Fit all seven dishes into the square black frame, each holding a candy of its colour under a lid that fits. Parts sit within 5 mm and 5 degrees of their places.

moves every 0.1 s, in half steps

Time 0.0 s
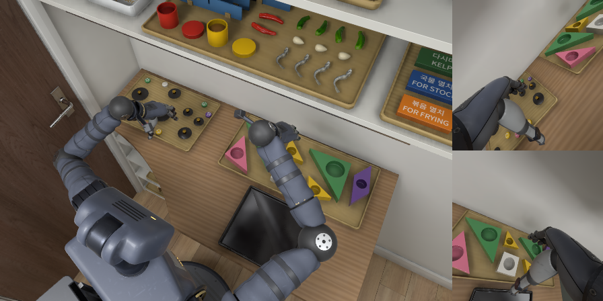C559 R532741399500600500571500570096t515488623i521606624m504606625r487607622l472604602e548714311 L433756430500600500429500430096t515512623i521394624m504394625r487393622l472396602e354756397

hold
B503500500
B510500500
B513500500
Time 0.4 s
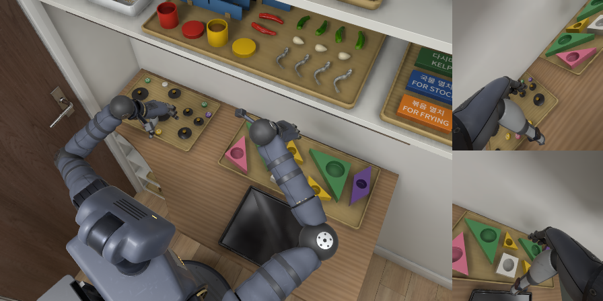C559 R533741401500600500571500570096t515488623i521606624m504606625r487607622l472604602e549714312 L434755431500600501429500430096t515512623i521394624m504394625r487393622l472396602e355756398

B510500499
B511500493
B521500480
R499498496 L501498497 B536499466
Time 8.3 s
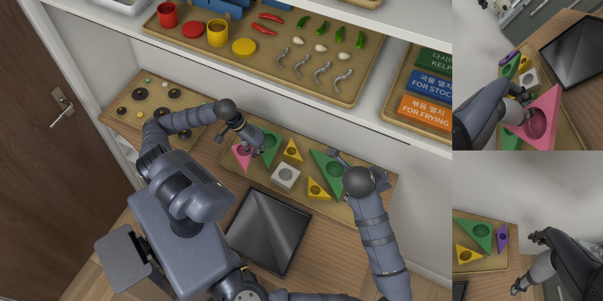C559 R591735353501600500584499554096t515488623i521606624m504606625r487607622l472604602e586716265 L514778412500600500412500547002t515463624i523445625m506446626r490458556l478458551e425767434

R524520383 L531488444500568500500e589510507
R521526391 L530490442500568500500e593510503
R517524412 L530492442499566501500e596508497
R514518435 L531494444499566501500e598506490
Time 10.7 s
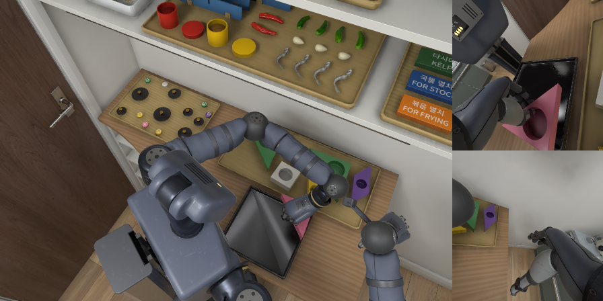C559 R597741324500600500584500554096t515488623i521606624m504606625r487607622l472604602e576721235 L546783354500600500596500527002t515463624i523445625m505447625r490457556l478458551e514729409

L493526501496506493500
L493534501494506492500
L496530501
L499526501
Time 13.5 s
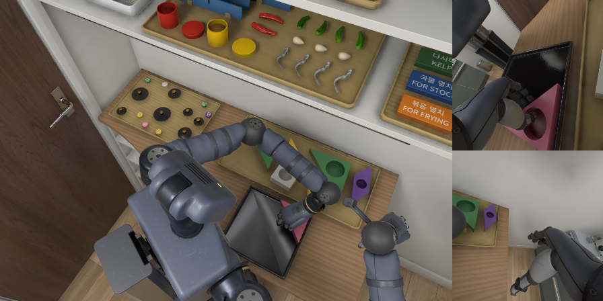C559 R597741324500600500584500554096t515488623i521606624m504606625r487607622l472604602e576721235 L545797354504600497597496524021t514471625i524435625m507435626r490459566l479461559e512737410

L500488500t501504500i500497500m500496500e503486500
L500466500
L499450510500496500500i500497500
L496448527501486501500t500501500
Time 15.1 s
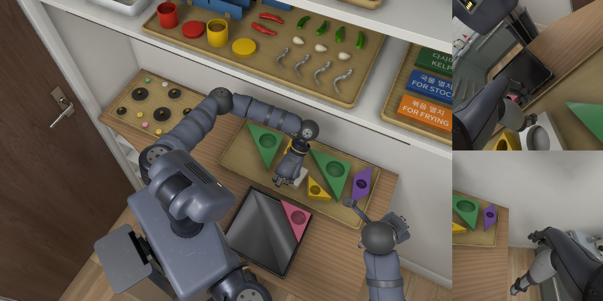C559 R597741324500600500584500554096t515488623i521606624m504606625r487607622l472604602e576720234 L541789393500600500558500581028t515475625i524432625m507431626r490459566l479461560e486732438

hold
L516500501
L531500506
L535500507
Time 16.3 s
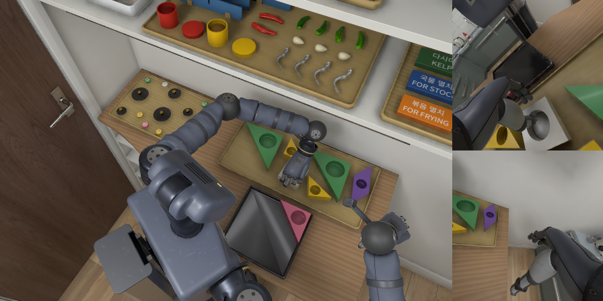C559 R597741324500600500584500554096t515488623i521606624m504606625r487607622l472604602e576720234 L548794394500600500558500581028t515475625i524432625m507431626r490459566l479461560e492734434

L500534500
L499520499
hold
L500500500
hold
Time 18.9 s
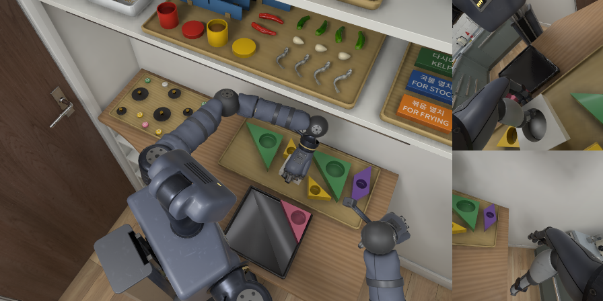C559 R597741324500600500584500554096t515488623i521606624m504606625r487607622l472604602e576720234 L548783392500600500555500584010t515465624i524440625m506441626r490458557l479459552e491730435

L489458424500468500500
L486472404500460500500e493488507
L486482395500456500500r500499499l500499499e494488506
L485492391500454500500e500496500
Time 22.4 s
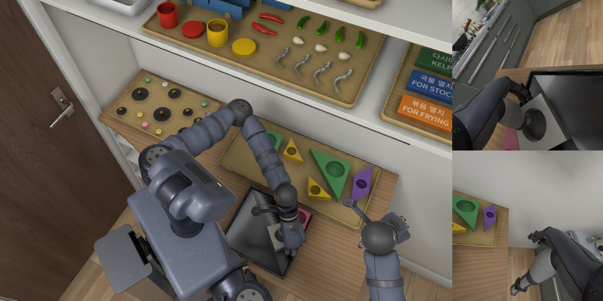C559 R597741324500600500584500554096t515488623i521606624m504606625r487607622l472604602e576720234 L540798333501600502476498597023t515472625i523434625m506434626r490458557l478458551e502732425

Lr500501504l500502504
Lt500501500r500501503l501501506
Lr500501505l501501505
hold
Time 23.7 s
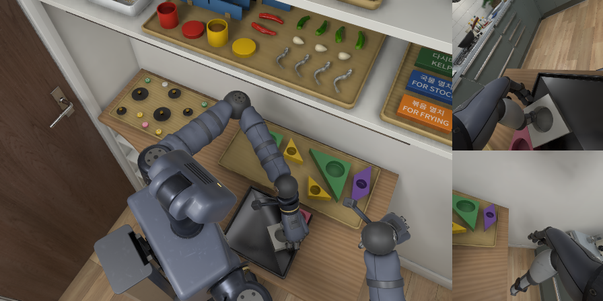C559 R597741324500600500584500554096t515488623i521606624m504606625r487607622l472604602e576720234 L541787337501600502467498595020t515469624i523434625m506435625r490460566l479461559e500725428

L517466591499456501500t500501500i501500500m500501500r500499500l501500500
L521476609499446501500t500495499i500503500m500503499r500500499l500500499
L522484616500442500500t500504502i500500501m500500501r500500501l500500501
L522486616500442500500t500498500i499501500m500502500
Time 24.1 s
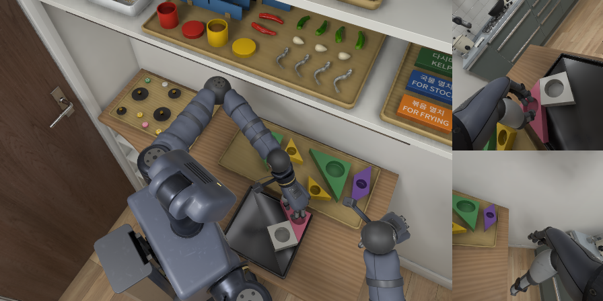C559 R597741324500600500584500554096t515488623i521606624m504606625r487607622l472604602e576721235 L545782361500600501433499574015t515467624i524437625m506437625r490460565l478461559e484720440

L524490617500442500500t500503501i500499500m500499501r500500501
L524496617500442500500t500502500i500501500e436494530
L525500619500442500500e445494524
L525506619500442500500
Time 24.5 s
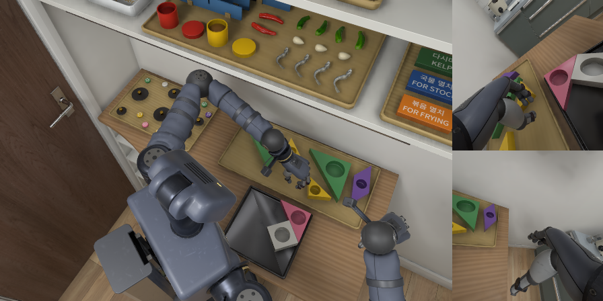C559 R597741324500600500584500554096t515488623i521606624m504606625r487607622l472604602e576720234 L551781387499600500407499538017t515469624i524437625m506437625r490460566l478461559e470719447

L524512617500442500500
L522516616501442499500i500499500
L522518616501442499500
L522520605500448500500
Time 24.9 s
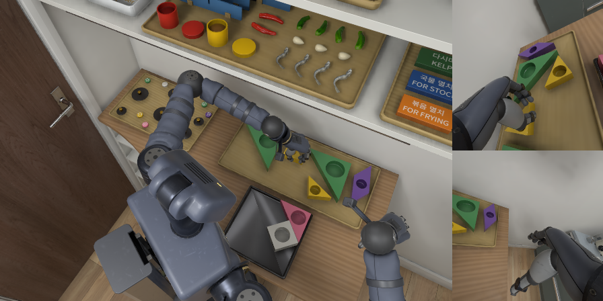C559 R597741324500600500584500554096t515488623i521606624m504606625r487607622l472604602e576720234 L556785413500600500400500495018t515469624i524437625m506437625r490460566l478461559e462722449

L518522589500456500500e497508500
L515518569501464499500e500504500
L510514550501474499500
L506508528501484499500
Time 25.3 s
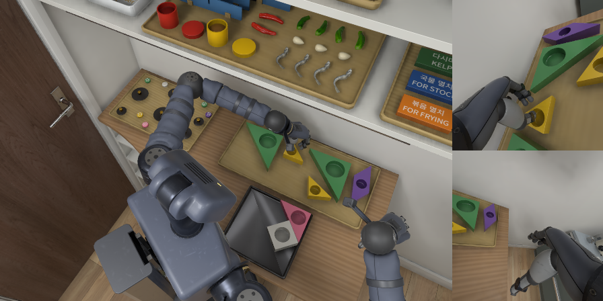C559 R597741324500600500584500554096t515488623i521606624m504606625r487607622l472604602e576720234 L558789426500600500404500471018t515469624i524436625m506437625r490460566l478461559e461724449

L503502511
L500500503501500501500
hold
hold
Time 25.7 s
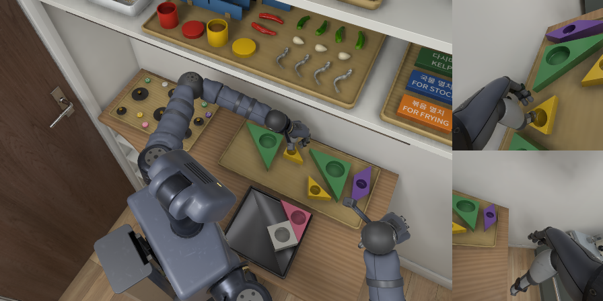C559 R597741324500600500584500554096t515488623i521606624m504606625r487607622l472604602e576720234 L559789427500600500405500470018t515469624i524436625m506437625r490460566l478461559e462724449

L503518497
L504534496
L503540497
L501534499499500499500
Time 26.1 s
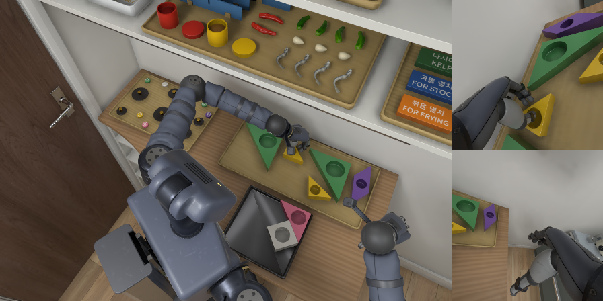C559 R597741324500600500584500554096t515488623i521606624m504606625r487607622l472604602e576720234 L559796427500600500405500470018t515469624i524436625m506437625r490460566l478461559e463727449

L500520500
hold
hold
Lt500497500i500504500m500504500
Lt500496500m500505500
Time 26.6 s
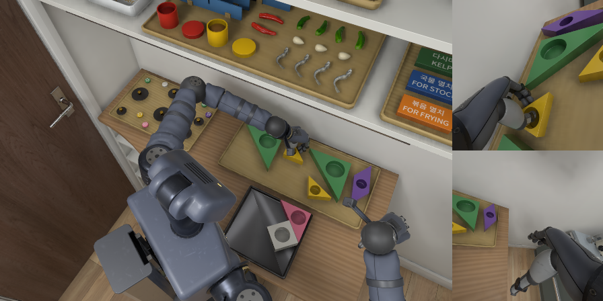C559 R597741324500600500584500554096t515488623i521606624m504606625r487607622l472604602e576720234 L559797427500600500405500470017t515469624i524437625m506437625r490460566l478461559e463728448

Li500505500m500505500
Lt500497500i500505500m500505500
Lt500497500i500505500m500505500
Lt500497500i500505500m500505500
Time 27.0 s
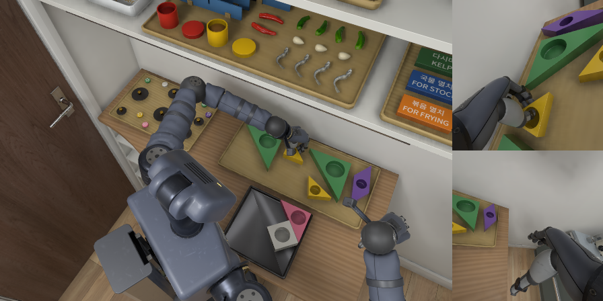C559 R597741324500600500584500554096t515488623i521606624m504606625r487607622l472604602e576720234 L559797427500600500405500470006t515465624i524443625m506444626r490460566l478461559e463728448

Lt500497500i500505500m500506500
Lt500496501i500505500m500501500
Lt500497499i499502499m500502499
Lt501491497i499503498m499504497r500500498l501500498
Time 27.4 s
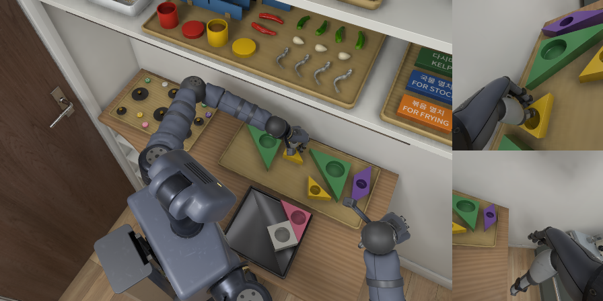C559 R597741324500600500584500554096t515488623i521606624m504606625r487607622l472604602e576720234 L559797427500600500405500470002t515463625i524447626m506446626r490460566l478461559e463728449

Lt502486494i498506497m499507496r500500497
Ll501500497
Lt501486495i498508497m500507497r500500497
Lr500500497l501500498
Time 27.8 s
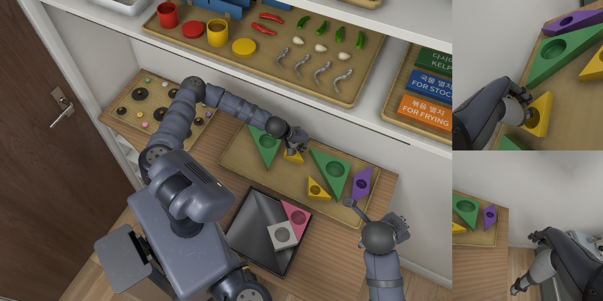C559 R597741324500600500584500554096t515488623i521606624m504606625r487607622l472604602e576720234 L559797427500600500405500470000t515462624i523446625m506447625r490460563l479461556e463728448

Ll501500498
Lr500500497l500500498
hold
L500494500r500499497l500500498
L500474500
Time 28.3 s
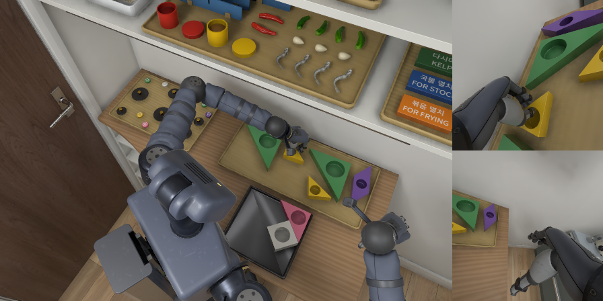C559 R597741324500600500584500554096t515488623i521606624m504606625r487607622l472604602e576720234 L559797427500600500405500470000t515462624i523447625m507448625r490460559l479461554e463728449

L500450500
L499436496500498500500r500499498l500499499e496462504
L493434487500496500500e497462503
L482444459501486501500
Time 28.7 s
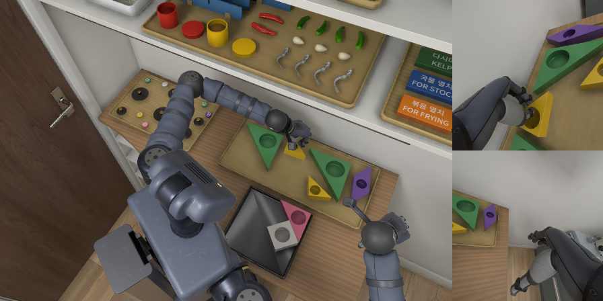C559 R597741324500600500584500554096t515488623i521606624m504606625r487607622l472604602e576721235 L559785426501600500405500469000t515462624i523447625m507448625r490459557l478460552e462722449

L470456431501476501500r499499499l500499499
L463470412500472500500
L462478405500470500500
L459488402499468501500e562494480
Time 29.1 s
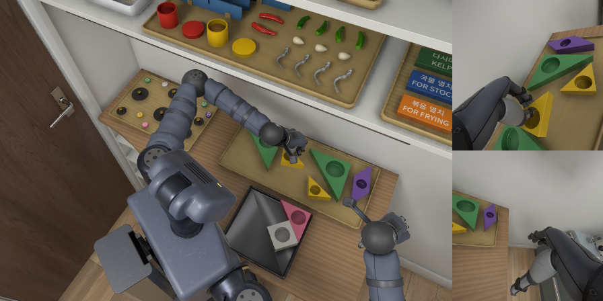C559 R597741324500600500584500554096t515488623i521606624m504606625r487607622l472604602e576721235 L551777408501600500413501451000t515462624i523447625m507448625r490458556l478459551e467720448

L458496401499468501500
L458502401501468501500
L458506401501466501500
L459512402499468501500e598504439
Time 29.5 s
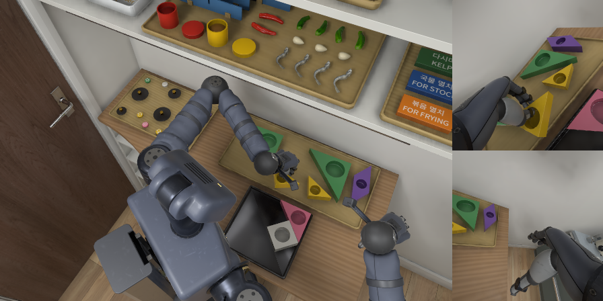C559 R597741324500600500584500554096t515488623i521606624m504606625r487607622l472604602e576721235 L542777387501600501428501431000t515462624i523447625m507448625r490458556l478459551e485722440

L459520402499468501500e603480425
L461524407500470503500e599468413
L465524414500472503500e589464408
L472522432500478500500e567474420
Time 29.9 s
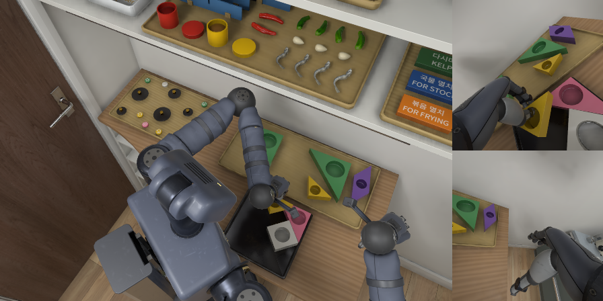C559 R597741324500600500584500554096t515488623i521606624m504606625r487607622l472604602e576720235 L534782367500600500445500416000t515462624i523447625m507448625r490458556l478459551e506716422

L480516455500484500500e543482444
L489508477e520490472
L496502493499496501500
hold
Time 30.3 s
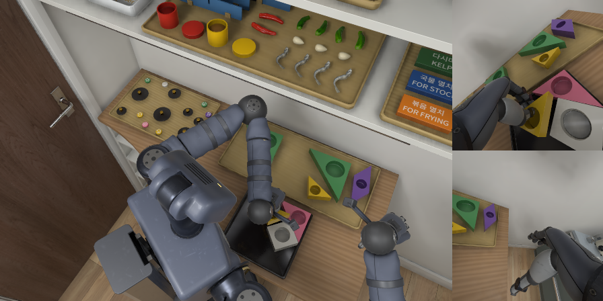C559 R597741324500600500584500554096t515488623i521606624m504606625r487607622l472604602e576721235 L531784361500600500452500412000t515462624i523447625m507448625r490458556l478459551e512714414

hold
L500514503501508499500
L500530506504516496500
L499532504
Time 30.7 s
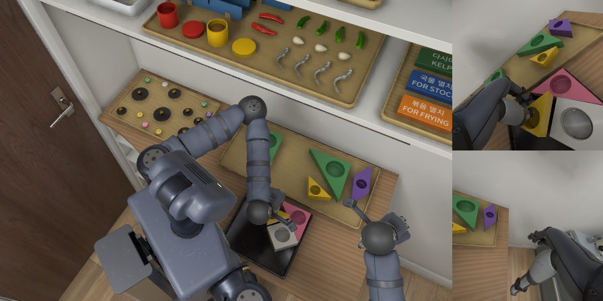C559 R597741324500600500584500554096t515488623i521606624m504606625r487607622l472604602e576721235 L531787361501600502447502415000t515462624i523447625m507448625r490458556l478459551e512715414

L499528501
L501526499
L503524497
L501522499
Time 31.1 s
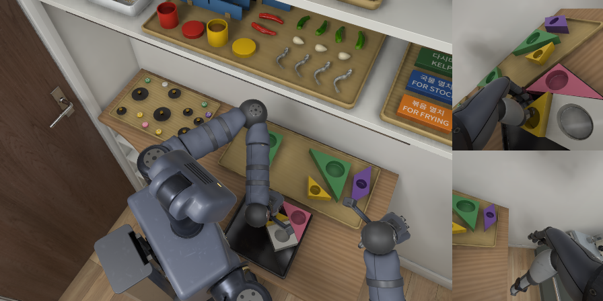C559 R597741324500600500584500554096t515488623i521606624m504606625r487607622l472604602e576721235 L531793361502600502446503416000t515462624i523447625m507448625r490458556l478459551e512719413

L501518499
L501516499
L501516499e504504490
L501512499
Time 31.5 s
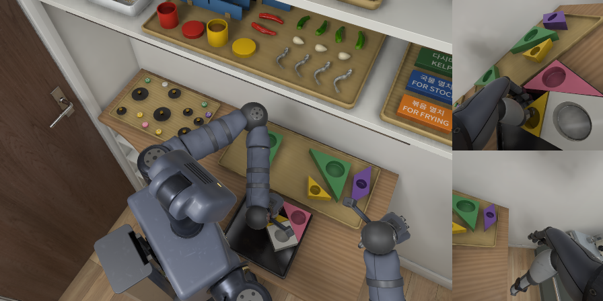C559 R597741324500600500584500554096t515488623i521606624m504606625r487607622l472604602e576721235 L532797361502600502446502416000t515462624i523447625m507448625r490458556l478459551e513721412

hold
R500500500 L500500500500502500500
hold
L500500500500500500500
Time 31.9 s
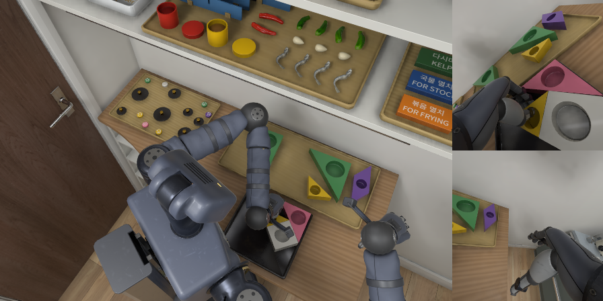C559 R597741324500600500584500554096t515488623i521606624m504606625r487607622l472604602e576721234 L532797361502600502445503416000t515462624i523447625m507448625r490458556l478459551e513721412

Lt501490496i499505498m499504498r500499500
Lt500496499i500502499m500501499r500499500
Lt500501500i500499500m500499500r500501500
Lt500502500i500498500m500498500r500501500
Lt500503500i500497500m500497500
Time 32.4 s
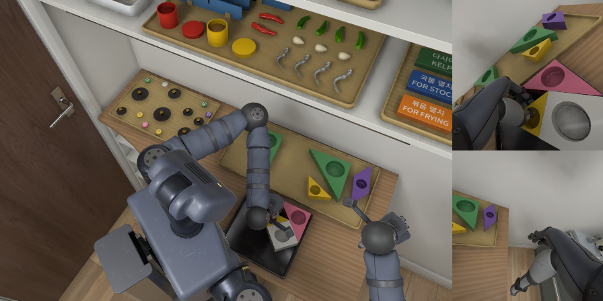C559 R597741324500600500584500554096t515488623i521606624m504606625r487607622l472604602e576721234 L532797361502600502446503416003t515464624i524445625m506446625r490458556l478459551e513721412

Lt500504500i500496500m500496500
Lt500506500i500492500m500491500r500500503l500500503
Lt500504500r500501503l500501503
L499500501r500501507l501502506
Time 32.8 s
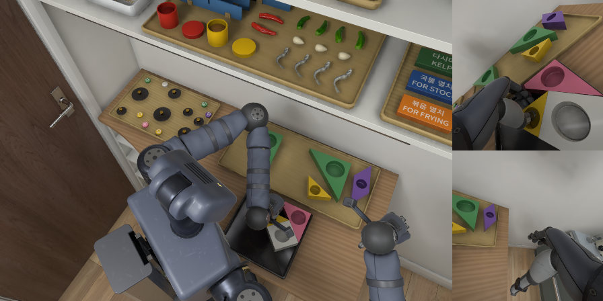C559 R597741324500600500584500554096t515488623i521606624m504606625r487607622l472604602e576721234 L532797361502600502446503416016t515469624i523438625m506438625r490459558l478459553e513721412

hold
Ll500500503
L500500500r500500502l500500502
Lr500500502
Lr500500502
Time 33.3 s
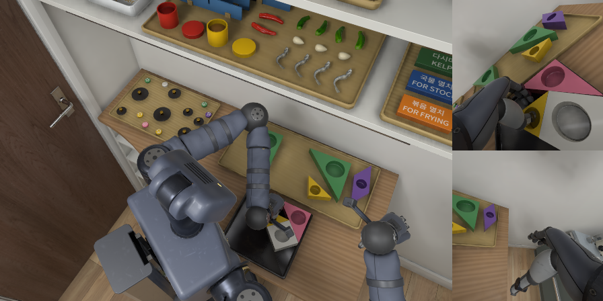C559 R597741324500600500584500554096t515488623i521606624m504606625r487607622l472604602e576721235 L532797361502600502446503416018t515470624i524436625m506436625r490459565l478461559e513721412

Ll501500501
L500496500
L500474500
L503452503
L525444514500506500500
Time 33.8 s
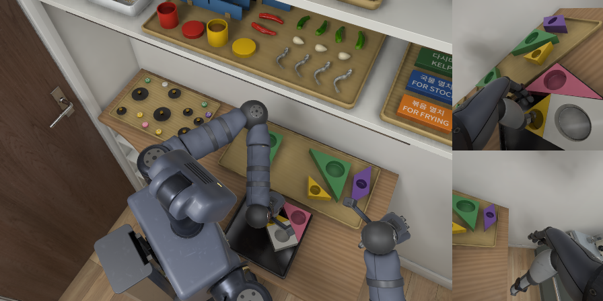C559 R597741324500600500584500554096t515488623i521606624m504606625r487607622l472604602e576721235 L532792361502600502446503416018t515470624i524436625m506436625r490459566l479461559e512718413

L551450528500512500500
L579464545499518501500e467454538
L599480557499522501500e465464541
L607494562499524501500e469480534
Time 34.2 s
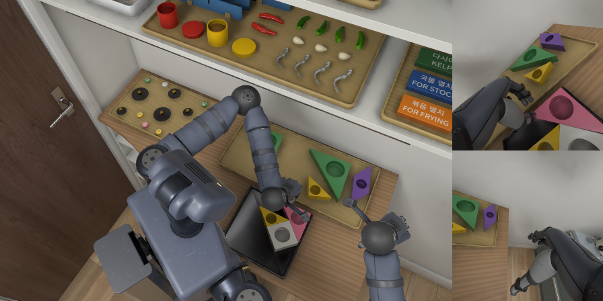C559 R597741324500600500584500554096t515488623i521606624m504606625r487607622l472604602e576720234 L548784370501600501436502424018t515470624i524436625m506436625r490459566l479461559e506709421

L607506562499524501500e476498527
L600514558499522501500e487508516
L588520551500520500500e494514508
L566520538499516499500e499516504
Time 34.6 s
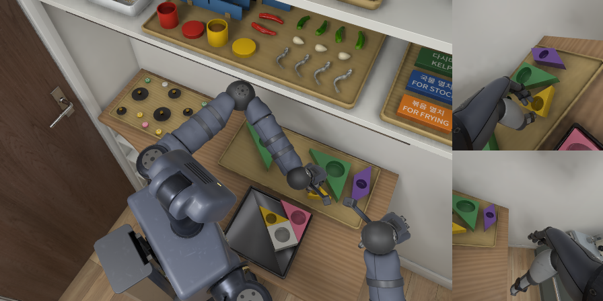C559 R597741324500600500584500554096t515488623i521606624m504606625r487607622l472604602e576721235 L570786382499600500424500435018t515470624i524436625m506436625r490459566l479461559e503709425

L545516528499510499500
L523510514
L506504503
L501500499
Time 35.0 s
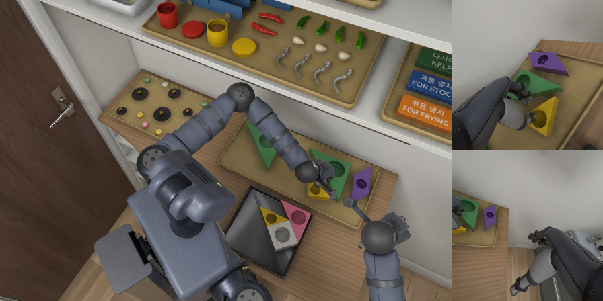C559 R597741324500600500584500554096t515488623i521606624m504606625r487607622l472604602e576721235 L576789386500600500421500439018t515470624i524436625m506436625r490459566l479461559e503711425

hold
L500504500
L500518500
L500534500
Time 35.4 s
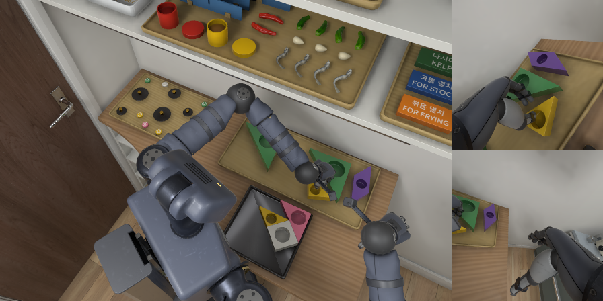C559 R597741324500600500584500554096t515488623i521606624m504606625r487607622l472604602e576721235 L576791386500600500421500439018t515470624i524436625m506436625r490459566l479461559e503712425

L499540499
L500534500501502499500
L500520500
hold
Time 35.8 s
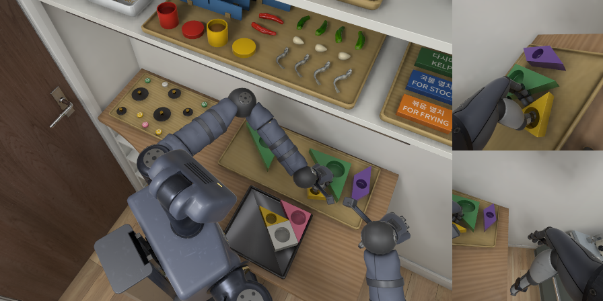C559 R597741324500600500584500554096t515488623i521606624m504606625r487607622l472604602e576721235 L576797386500600501420501439018t515470624i524436625m506436625r490459566l479461559e504717424

hold
hold
Lt500496500i500505500m500505500
hold
Lt500496500i500505500m500505500
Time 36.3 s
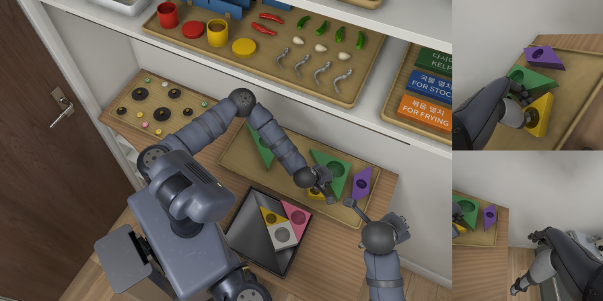C559 R597741324500600500584500554096t515488623i521606624m504606625r487607622l472604602e576721235 L576797386500600501420501439011t515467624i524441625m506441625r490459566l479461559e504717424

Lt500496500i500505500m500505500
Li500505500m500505500
Lt500496500i500506500m500505500
Lt500496500i500506500m500505500
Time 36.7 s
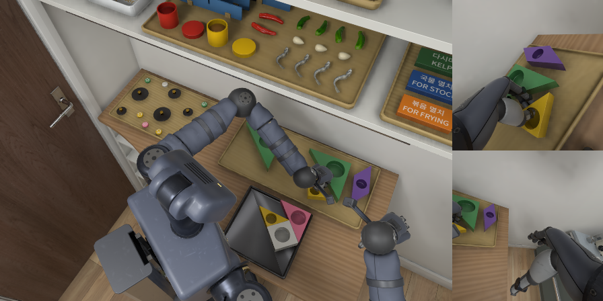C559 R597741324500600500584500554096t515488623i521606624m504606625r487607622l472604602e576721235 L576797386500600501420501439002t515464624i524446626m506446626r490459566l479461559e504717424

Lt500499500i500501500m500501500
Lt501494498i499503498m500502498l500500499
Lt501488496i498505497m499505497r500500497l500500497
Lt502486495i498507497m499506497
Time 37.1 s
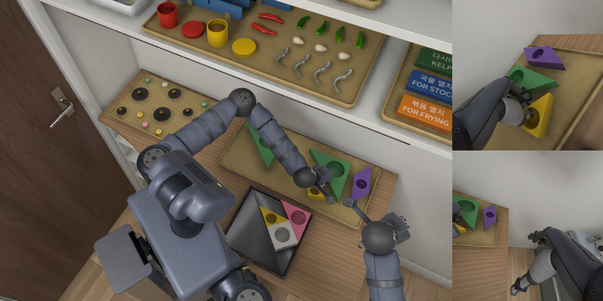C559 R597741324500600500584500554096t515488623i521606624m504606625r487607622l472604602e576721235 L576797386500600501420501439001t515462624i524447625m506447625r490459564l479461557e504717424

Lm499506497r500500497
Lt502487495i499508497m500507497r500500497l501499498
Ll501499498
Li498508497r500500497l501499498
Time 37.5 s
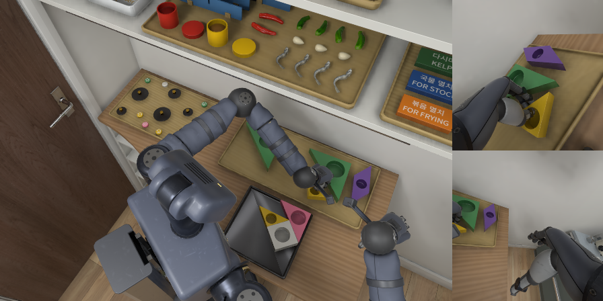C559 R597741324500600500584500554096t515488623i521606624m504606625r487607622l472604602e576721235 L576797386500600501420501439000t515462624i524447625m507447625r490459561l479460555e504717424

Lr500499497l500500498
hold
L500486500t501486495m499506497r500499497l500500498e499488501
L500460500e497468500
